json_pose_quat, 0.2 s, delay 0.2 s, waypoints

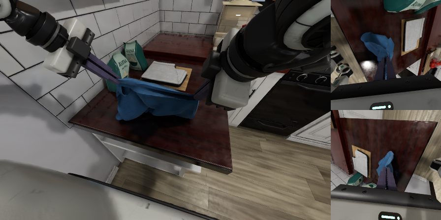R 419 -18 1104, 49 21 -85, -87 5 -49, 3. L 435 276 1102, 47 -26 -85, 87 -4 49, 5. Base. Head 14 49. Camera 147 19 1324, 64 16 -75, 25 -97 0
{"right": {"position": [0.419, -0.018, 1.104], "rotation": [0.258, -0.682, 0.677, -0.104], "gripper": 0.003}, "left": {"position": [0.435, 0.276, 1.102], "rotation": [0.262, 0.717, 0.640, 0.092], "gripper": 0.005}, "base": [0.000, 0.000, 0.000], "head": [0.249, 0.848]}

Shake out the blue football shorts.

{"right": {"position": [0.421, -0.025, 1.102], "rotation": [0.250, -0.677, 0.682, -0.117]}, "left": {"position": [0.436, 0.282, 1.102], "rotation": [0.255, 0.716, 0.642, 0.100]}, "head": [0.250, 0.846]}
